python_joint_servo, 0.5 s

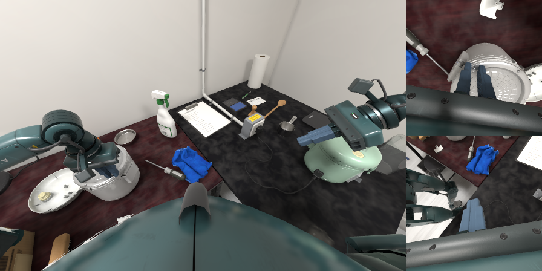R joints 87 97 -83 122 -49 69 -62, 336 -287 295, 11 70 -71, 99 -17 -1, 0. L joints 46 72 -53 130 -103 94 -113, 332 289 165, 0 0 -100, -23 97 0, 12. Torso joints 400. Base. Head -2 47. Camera 108 -3 577, 68 -3 -74, -4 -100 0
right.servo_j([1.512, 1.695, -1.456, 2.124, -0.855, 1.200, -1.085])
right.gripper.move(0.000)
left.servo_j([0.804, 1.250, -0.922, 2.275, -1.802, 1.647, -1.965])
left.gripper.move(0.012)
torso.move(0.400)
base.move(0.000, 0.000, 0.000)
head.move(-0.044, 0.827)

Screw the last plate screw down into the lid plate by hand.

right.gripper.move(0.003)
left.servo_j([0.753, 1.234, -0.864, 2.275, -1.815, 1.672, -0.851])
